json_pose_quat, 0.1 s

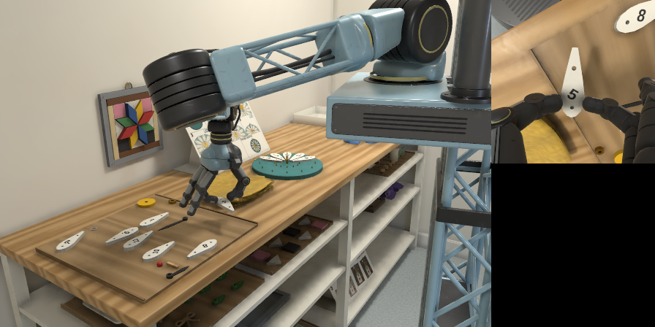R 528 -40 75, 2 3 -100, 66 75 4, 27, tips 0 -27 158, 30 105 172, 0 23 160, -30 107 170. Base. Camera 4 1023 583, 37 -87 -32, -93 -38 -3
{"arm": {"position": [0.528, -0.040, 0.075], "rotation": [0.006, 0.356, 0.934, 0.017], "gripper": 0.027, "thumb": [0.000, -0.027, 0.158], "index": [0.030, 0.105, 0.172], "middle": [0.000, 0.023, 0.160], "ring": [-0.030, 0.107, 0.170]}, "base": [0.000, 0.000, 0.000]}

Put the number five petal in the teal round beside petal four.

{"arm": {"position": [0.516, -0.097, 0.098], "rotation": [0.005, 0.444, 0.896, 0.017], "gripper": 0.013, "thumb": [0.000, -0.017, 0.153], "index": [0.030, 0.100, 0.174], "middle": [0.000, 0.007, 0.153], "ring": [-0.030, 0.104, 0.172]}}
